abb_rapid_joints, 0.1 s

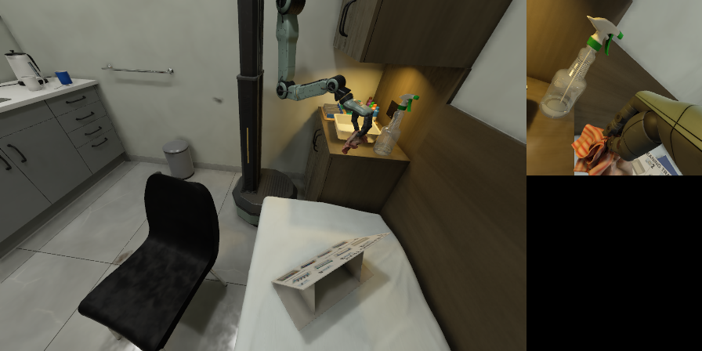R joints 42 -2 114 7 -61 -9, 504 -321 965, 21 -15 -97, 81 -53 26, 0, tips 16 47 148, 34 56 149, 4 63 152, -17 58 146. Torso joints 752. Base. Camera 164 -1278 1375, -11 78 -62, 99 17 3
MoveAbsJ [41.7,-1.5,114.2,7.0,-61.1,-9.3], vmax, fine, tool0;
g_MoveTo 0.0;
Set_thumb [16.1,47.0,147.7];
Set_index [33.6,56.0,148.9];
Set_middle [4.3,63.0,151.9];
Set_ring [-16.5,58.5,145.5];
Set_torso [751.6];
Set_base [0.0,0.0,0.0];

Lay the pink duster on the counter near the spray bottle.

MoveAbsJ [36.0,-0.8,114.9,4.8,-68.4,-6.3], vmax, fine, tool0;
Set_thumb [23.1,72.3,137.1];
Set_index [26.4,43.3,143.4];
Set_middle [6.2,49.9,145.2];
Set_ring [-16.6,58.6,145.6];
